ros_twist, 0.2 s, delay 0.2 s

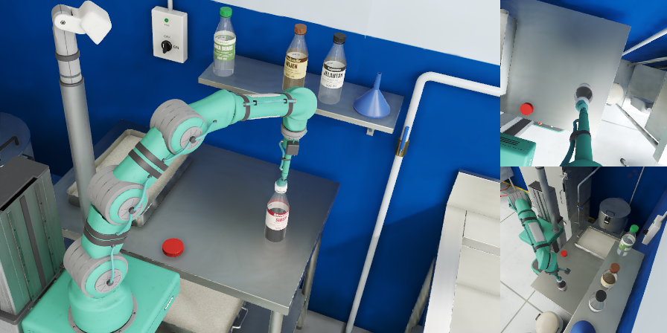R 352 530 206, -4 -1 -100, 91 42 -4, 40. Camera 664 -753 1365, -24 73 -64, 93 36 6

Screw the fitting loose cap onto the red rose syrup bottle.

twist: {linear: {x: 0.013, y: 0.002, z: 0.002}, angular: {x: 0.03, y: -0.29, z: 0.00}}
gripper: {position: 0.040}
